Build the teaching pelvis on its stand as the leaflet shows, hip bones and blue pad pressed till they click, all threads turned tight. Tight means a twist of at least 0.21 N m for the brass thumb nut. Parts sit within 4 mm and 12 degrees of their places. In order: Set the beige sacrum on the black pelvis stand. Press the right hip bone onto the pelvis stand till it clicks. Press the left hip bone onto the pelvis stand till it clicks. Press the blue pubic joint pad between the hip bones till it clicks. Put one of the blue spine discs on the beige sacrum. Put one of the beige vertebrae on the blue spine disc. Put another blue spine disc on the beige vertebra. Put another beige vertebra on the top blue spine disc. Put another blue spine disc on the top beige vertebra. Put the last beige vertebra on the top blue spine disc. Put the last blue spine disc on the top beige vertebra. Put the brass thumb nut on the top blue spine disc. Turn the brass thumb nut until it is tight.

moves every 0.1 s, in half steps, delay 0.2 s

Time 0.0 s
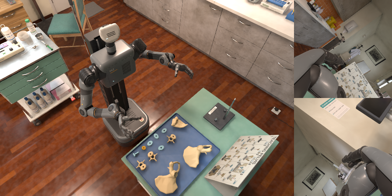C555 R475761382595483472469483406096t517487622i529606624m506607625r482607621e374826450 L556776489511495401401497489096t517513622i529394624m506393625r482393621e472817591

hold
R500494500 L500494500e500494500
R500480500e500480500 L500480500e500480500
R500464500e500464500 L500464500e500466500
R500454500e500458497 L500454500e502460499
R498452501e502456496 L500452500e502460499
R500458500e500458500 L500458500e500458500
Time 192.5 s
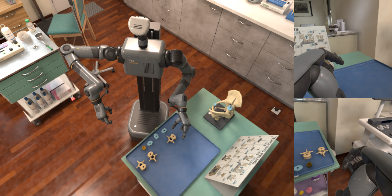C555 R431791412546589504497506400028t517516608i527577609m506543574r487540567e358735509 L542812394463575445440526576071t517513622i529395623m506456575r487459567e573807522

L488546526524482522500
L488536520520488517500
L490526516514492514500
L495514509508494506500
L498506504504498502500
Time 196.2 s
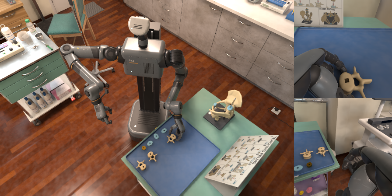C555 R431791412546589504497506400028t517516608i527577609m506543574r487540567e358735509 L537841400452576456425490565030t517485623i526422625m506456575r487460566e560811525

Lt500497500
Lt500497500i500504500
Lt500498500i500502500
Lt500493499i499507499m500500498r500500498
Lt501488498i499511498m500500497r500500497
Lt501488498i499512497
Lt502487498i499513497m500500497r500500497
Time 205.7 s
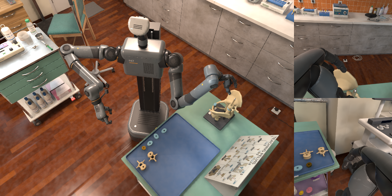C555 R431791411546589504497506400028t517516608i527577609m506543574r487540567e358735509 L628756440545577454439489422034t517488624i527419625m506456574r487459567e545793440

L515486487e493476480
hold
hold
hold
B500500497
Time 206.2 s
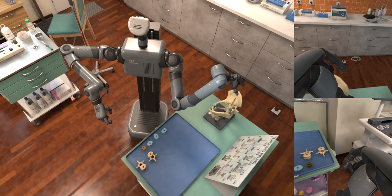C555 R430791411546589504497506400028t517516608i527577609m506543574r487540567e358735509 L633753436545577454439489422034t517488624i527419625m506456574r487459567e544787435

B500500491
B500500487
B500500491
hold
hold
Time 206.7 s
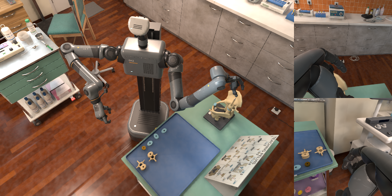C555 R427791413546589503495506400028t517516608i527577609m506543574r487540567e358735512 L630753433544576453436490423034t517488624i527419625m506456574r487459567e542787433

hold
Lt500501500i500499501 B500500500
Lt500505500i501493501
Lt500514501i501485501
Lt500520499i502481499
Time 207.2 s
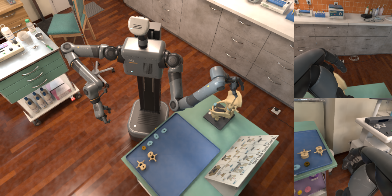C555 R428791413546589503495506400028t517516608i527577609m506543574r487540567e358735512 L630753433544576453437490423037t517490624i527417626m506456574r487459567e542787433

Lt500519498i501484498
Li501490498
hold
hold
hold
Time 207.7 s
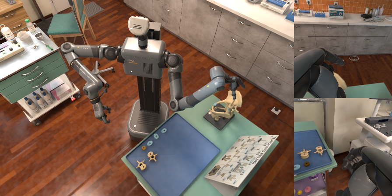C555 R428791413546589503495506400028t517516608i527577609m506543574r487540567e358735512 L630753433544576453437490423070t517512622i529395624m506456574r487459567e542787433

hold
L489498481503512497500t500489502i499505501
L477494460506526492500t500484501i499511501
L467490442508536488500t500484497i499511500
L461488431510542487500t500489493i499508499
L458488425510546487500t501489486i500508493
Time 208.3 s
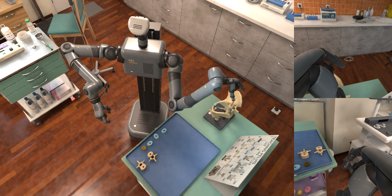C555 R428791413546589503495506400028t517516608i527577609m506543574r487540567e358735512 L626752425540576449424496435050t517498623i528407626m506456574r487459567e538788434

L458490425510546487500t500489487i499512486
L458490425511546488500t500496493i499512485
L458488425510546487500t500497497i500505492
L460488424510546487500t500498499i500503497e491502502
L460490424510546487500t501495499i500503500r500500499
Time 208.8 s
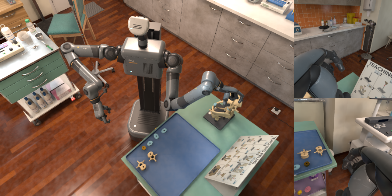C555 R428791413546589503495506400028t517516608i527577609m506543574r487540567e358735512 L614748404526578443405512472029t517485609i527423610m506456574r487459567e531789436

L460488424510546487500t500500499i500501499r500501500
L458488425510546487500t500494499i500503499r500500499
L454496432511546488500t500501500i500500499r500500501
L444504440511546488500
L433518451511548491500
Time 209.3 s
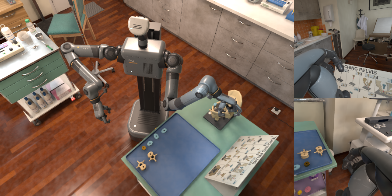C555 R428791413546589503495506400028t517516608i527577609m506543574r487540567e358735512 L602746383512581443405525516023t517480607i526425609m506456574r487460566e529788435

L424530462512548493500
L417538470514546491500
L416540471514546491500
L416540471515546493500e494524524
L416542471515546493500e525536526
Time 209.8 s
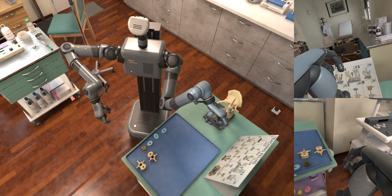C555 R428791413546589503495506400028t517516608i527577609m506543574r487540567e358735512 L581754373496588452424529558026t518483608i527425609m506456574r487460567e523792439

L416542471515546493500e546540527
L416544471513546494500e555534525
L416542471513546494500e558526522
L413542471515548493500e563518516
L416544474516548494500e564510511
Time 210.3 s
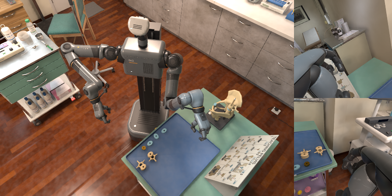C555 R428791413546589503495506400028t517516608i527577609m506543574r487540567e358735512 L557765365486594468458524588026t518483608i527425609m506456574r487460567e533801446

L419546481516546497500e546506508
L426548502514546501500e520510515
L432552525514546504500e521518525
L443556547515546508500e520524536
L449558561515544511500e526526543
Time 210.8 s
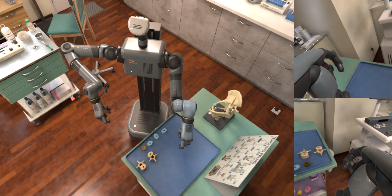C555 R428791413546589503495506400028t517516608i527577609m506543574r487540567e358735512 L535778364480597489501511599026t518483608i527425609m506456574r487460567e544804450

L451558567516544513500e522526545
L451560567517546511500e533522546
L450560565517546511500e553514544
L450560565517544511500e564506543
L450562565517544511500e567500540
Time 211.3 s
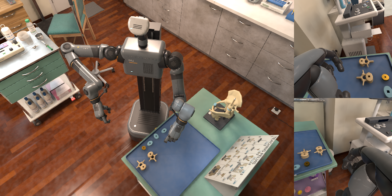C555 R428791413546589503495506400028t517516608i527577609m506543574r487540567e358735512 L520795382472595513542499591026t518483608i527425609m506456574r487460567e553810462

L450564565517544511500e562494534
L453572560516540510500e536500530
L461580551513534510500
L476588531508520506500
L490592513503508503500
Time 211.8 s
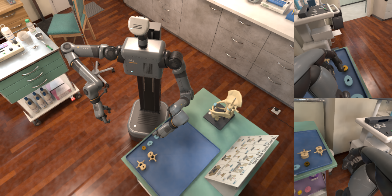C555 R428791413546589503495506400028t517516608i527577609m506543574r487540567e358735512 L507813399474589537574493567026t518483608i527425609m506456574r487460567e564810471

L499580506501502502500
L501554502
L500530500500500500500
hold
hold
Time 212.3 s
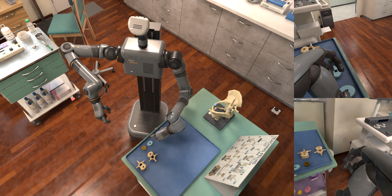C555 R428791413546589503495506400028t517516608i527577609m506543574r487540567e358735512 L506831400474588540576493564026t518483608i527425609m506456574r487460567e563812477

hold
L502520499498500501500
L500542500497500503500
L498548501
L498546501498498501500
L497540503
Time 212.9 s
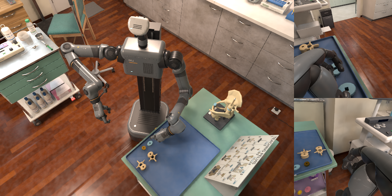C555 R428791413546589503495506400028t517516608i527577609m506543574r487540567e358735512 L506836400474588539577495564026t518483608i527425609m506456574r487460567e563813479

L498534504
L500518503
L500506500
hold
hold
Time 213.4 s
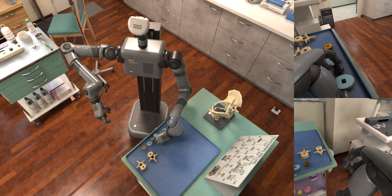C555 R428791413546589503495506400028t517516608i527577609m506543574r487540567e358735512 L505845400473588538576495565026t518483608i527425609m506456574r487460567e562814481

hold
Lt499500499
L498502501
L498504501
hold
Lt499500500
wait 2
Lt499495500i499505500
hold
Lt500495500i500505500
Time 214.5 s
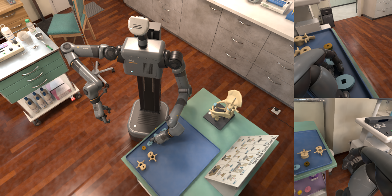C555 R428791413546589503495506400028t517516608i527577609m506543574r487540567e358735512 L505845400473589538576495565026t518483607i526426609m506456574r487460567e562814481

Lt500497500i499505500
Lt500498500i499505500
L500500500t500498500i500505500
Lt500501500i500501499r500500499
L500502500t500498500i500502499m500500499r500500498
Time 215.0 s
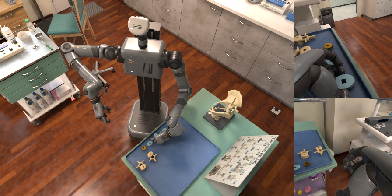C555 R428791413546589503495506400028t517516608i527577609m506543574r487540567e358735512 L505846400473589538576495565018t517479607i526433609m506456574r487460567e562814482

L500504500m500500497r500500497
Lt500499500r500500497
Lt500499500m500500497r500500497
Li500503499m500500497r500500497
Lt500498500m500500497r500500497
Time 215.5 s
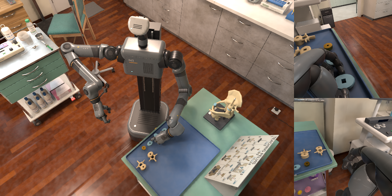C555 R428791413546589503495506400028t517516608i527577609m506543574r487540567e358735512 L505846400473589538576495565017t518478607i526433609m506456571r487460563e562814482

Li500504498m500500497r500500497
Lm500500497r500500497
Lt499496499i499506498m500500497
Lm500500497r500499498
L500488500
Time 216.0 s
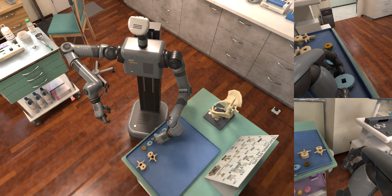C555 R428791413546589503495506400028t517516608i527577609m506543574r487540567e358735512 L505846400473589538576495565016t518477607i526433609m506456567r487459559e562814482

L499466498
L507444499500498500500t501498499i500505498m500499499r500499499
L523430502502494499500t501499499i500504499m500499500r500499500
L544426502503488500500i500503499m500500502r500500501
L564426501506480501500m500500503r500501502
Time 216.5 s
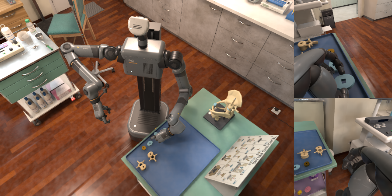C555 R427791413546589503495506400028t517516608i527577609m506543574r487540567e358735512 L507835401473589537574495567016t517476608i526433609m506456564r487458557e564813481

L575428500506476501500i500504498r500501502
L581426500507476499500i500505498
L581428500507476499500t501498499e520490502
L578428500507476499500t501497499i500506498m500500499r500499499e523488499
L579428501507476499500m500500498r500499498e548474501
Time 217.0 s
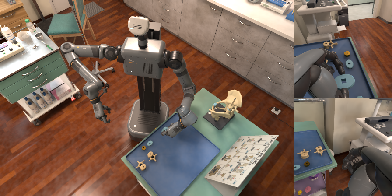C555 R428791413546589503495506400028t517516608i527577609m506543574r487540567e358735512 L527815401464587535559492581016t517477607i526433609m506456567r487459560e571810483

L581428500507476499500m500500497e569458505
L582428502506474501500i500505499r500499498e572452508
L581426503506474501500t501498499r500500499e569446510
L579428501507476499500t501499499i500504499m500500501r500500501e558448507
L579428501507476499500m500500502r500501502e555444509
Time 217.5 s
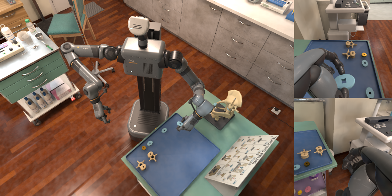C555 R428791413546589503495506400028t517516608i527577609m506543574r487540567e358735512 L548795402457585530538487592016t517476608i526433610m506456564r486457557e587800485

L583434506506474501500t500500499m500500503r500501502e547450516
L590442511504472499500r500501502e546450530
L596454519504470499500m500500502e532462536
L599468524503470497500e526468546
L600478529502470499500e521470553
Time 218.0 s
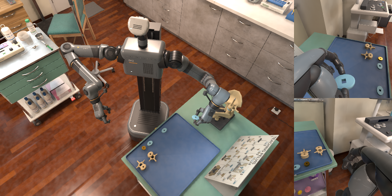C555 R428791413546589503495506400028t517516608i527577609m506543574r487540567e358735512 L572778404450584522513482598017t517477607i526433610m506456567r487459560e599787491

L601480530502470499500e513480547
L601482530502468496500
L602484532502468496500e508482538
L599484532502468496500t501498499e513470544
L601482533502468496500e510474536
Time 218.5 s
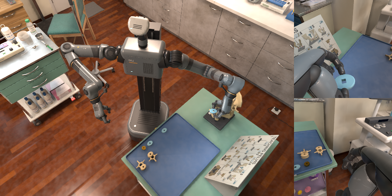C555 R428791413546589503495506400028t517516608i527577609m506543574r487540567e358735512 L599773412447584508484481597017t517477607i526433610m506456568r487459560e603781503

L595484538499466496500
L590484545498460494500i500505498m500500499
L576488551495456491500t500497500m500500498r500499499
L559490558492454491500t500497499i500506497r500499498
L544492559491454489500m500500497
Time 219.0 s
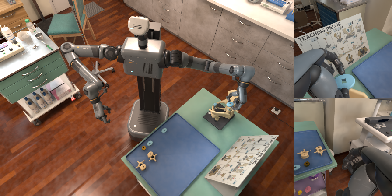C555 R428791413546589503495506400028t517516608i527577609m506543574r487540567e358735512 L625769423451586488450484585016t517477608i526433609m506456567r487459560e602779513

L539492556491456489500r500499498
L530504542494466492500
L518526524496480495500i500505498
L506532508t501498499
L501518502500498500500t501500499i500503499m500500501r500501501
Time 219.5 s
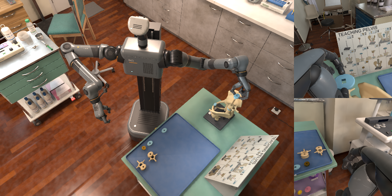C555 R428791413546589503495506400028t517516608i527577609m506543574r487540567e358735512 L635770435465588467423494564016t517476608i526433609m506456564r486457557e594786524

Lm500500503r500501502
Lr500501503
Lm500500503
L499498498501500502500
L499498498502500506500
